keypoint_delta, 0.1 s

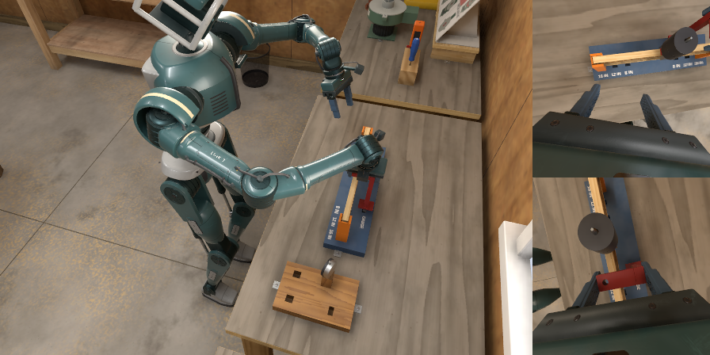R 264 943 822, 13 92 37, 95 -1 -32, 69. L 229 888 1078, 28 93 -24, -63 -1 -78, 72. Base. Camera 1128, -3 75 66, 100 4 0

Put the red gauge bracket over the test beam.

R499503499510500497491500504 L500500500 B500500500
